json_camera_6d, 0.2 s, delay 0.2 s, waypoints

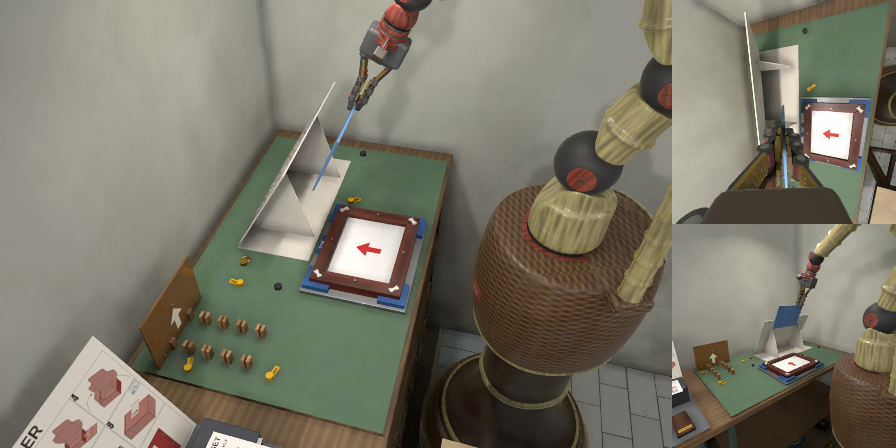R 48 -278 1254, -36 61 70, 89 44 8, 3. Base. Camera 1035, -3 -72 -69
{"arm": {"position": [0.048, -0.278, 1.254], "rotation": [0.262, -0.655, 0.709, 0.894, 0.441, 0.077], "gripper": 0.003}, "base": [0.000, 0.000, 0.000]}

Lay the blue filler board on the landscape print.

{"arm": {"position": [0.071, -0.171, 1.286], "rotation": [0.263, -0.678, 0.686, 0.917, 0.396, 0.039], "gripper": 0.000}, "base": [0.000, 0.000, 0.000]}
